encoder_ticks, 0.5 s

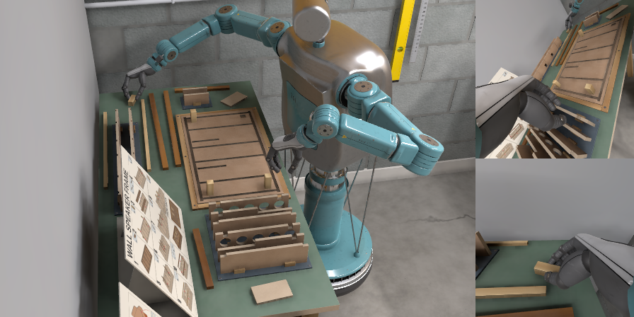R joints 74 80 -77 88 75 -23 68, 603 -487 15, 40 50 -77, 78 -62 0, 15, tips 15 32 123, 21 61 125, 4 63 124. L joints 92 87 -57 120 111 -74 -15, 422 327 173, 0 0 -100, -64 76 0, 21, tips 15 -29 124, 21 -65 125, 4 -65 126. Torso joints 217. Base. Camera 1144 1408 1197, -37 -70 -61, -89 46 1
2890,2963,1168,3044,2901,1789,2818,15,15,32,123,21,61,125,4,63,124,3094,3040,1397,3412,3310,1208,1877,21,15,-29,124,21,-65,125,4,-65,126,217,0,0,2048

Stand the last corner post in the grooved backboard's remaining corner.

2928,2993,1200,3110,2866,1693,2845,0,17,44,120,20,51,122,4,60,123,3094,3041,1397,3412,3310,1209,1876,21,16,-29,124,21,-65,125,4,-65,126,217,0,0,2048
